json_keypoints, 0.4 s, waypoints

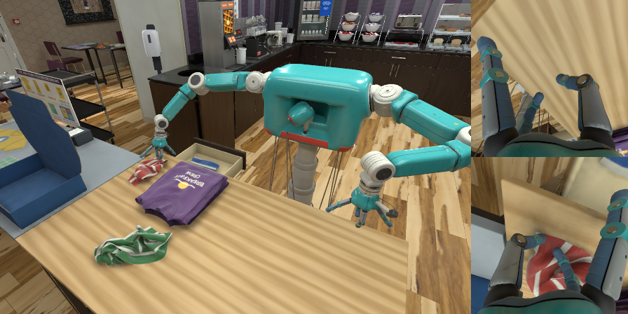R 319 -758 813, 23 -12 -97, 45 89 0, 21, tips 0 -17 123, 96 0 108, 0 17 123, -96 0 109. L 422 293 959, 0 0 -100, 98 19 0, 33, tips 0 23 123, 91 0 113, 0 -23 123, -96 0 108. Base. Camera 1112 249 1590, -71 -44 -55, -51 86 -2
{"right": {"points": [291.1, -743.8, 928.9, 309.9, -775.8, 812.9, 328.2, -739.6, 813.0], "thumb": [0.0, -16.9, 122.9], "index": [96.1, 0.0, 108.4], "middle": [0.0, 17.0, 123.0], "ring": [-96.2, 0.0, 108.6]}, "left": {"points": [421.9, 293.5, 1079.3, 447.5, 298.0, 959.2, 395.9, 287.9, 959.4], "thumb": [0.0, 23.1, 123.1], "index": [91.0, 0.0, 113.0], "middle": [0.0, -22.9, 123.4], "ring": [-96.0, 0.0, 108.3]}, "base": [0.0, 0.0, 0.000]}

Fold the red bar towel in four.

{"right": {"points": [291.8, -743.7, 927.0, 315.1, -766.4, 811.0, 324.1, -748.6, 811.1], "thumb": [0.0, -3.9, 120.9], "index": [95.9, 0.0, 108.6], "middle": [0.0, 7.8, 120.9], "ring": [-96.3, 0.0, 108.9]}, "left": {"points": [422.0, 293.3, 1079.4, 447.2, 297.7, 959.3, 396.1, 287.7, 959.5], "thumb": [0.0, 22.9, 123.1], "index": [94.7, 0.0, 109.5], "middle": [0.0, -22.9, 122.9], "ring": [-95.9, 0.0, 108.5]}, "base": [0.0, 0.0, -0.001]}
